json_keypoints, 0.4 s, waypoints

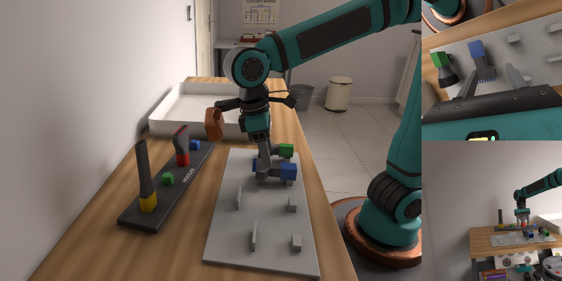R 409 363 107, -27 -9 -96, -29 96 -1, 62. Camera 237 963 460, 43 -78 -46, -88 -48 -1
{"arm": {"points": [441.4, 374.0, 221.7, 421.5, 323.7, 107.1, 397.4, 401.8, 106.1]}}

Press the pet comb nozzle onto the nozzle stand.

{"arm": {"points": [447.3, 342.1, 192.9, 396.0, 282.5, 93.5, 370.5, 360.1, 93.7]}}
